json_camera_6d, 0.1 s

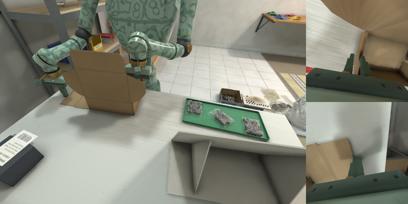R -484 -40 767, 2 75 66, -98 -11 15, 0. L -69 -55 666, -5 83 56, -98 -14 12, 19. Base. Camera 1297, 1 -75 -66
{"right": {"position": [-0.484, -0.040, 0.767], "rotation": [-0.181, 0.651, -0.738, -0.983, -0.105, 0.148], "gripper": 0.000}, "left": {"position": [-0.069, -0.055, 0.666], "rotation": [-0.182, 0.543, -0.820, -0.982, -0.142, 0.124], "gripper": 0.019}, "base": [0.000, 0.000, 0.000]}

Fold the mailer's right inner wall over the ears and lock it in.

{"right": {"position": [-0.476, -0.048, 0.755], "rotation": [-0.172, 0.650, -0.740, -0.976, -0.013, 0.215], "gripper": 0.000}, "left": {"position": [-0.068, -0.047, 0.672], "rotation": [-0.182, 0.544, -0.819, -0.983, -0.134, 0.129], "gripper": 0.020}, "base": [0.000, 0.000, 0.001]}
